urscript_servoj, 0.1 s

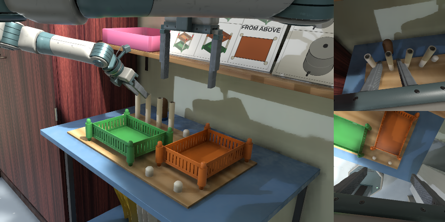R joints 91 60 -83 122 -85 97 -118, 502 -316 1089, 0 0 -100, 0 -100 0, 128. L joints 67 24 -88 90 24 -61 71, 794 57 910, 72 -13 -68, -18 -98 0, 42. Torso joints 782. Base. Camera -186 -693 1275, 80 50 -34, 55 -84 4
servoj([1.5932, 1.0492, -1.4414, 2.1254, -1.4840, 1.6897, -2.0596]) # right
rq_move(0) # right
servoj([1.1759, 0.4194, -1.5366, 1.5672, 0.4267, -1.0630, 1.2457]) # left
rq_move(172) # left
set_torso([0.782])
set_base([0.000, 0.000, 0.0000])

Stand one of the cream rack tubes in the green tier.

servoj([1.1581, 0.4152, -1.5314, 1.5538, 0.3635, -1.0386, 1.2682]) # left
set_base([0.000, 0.000, -0.0004])
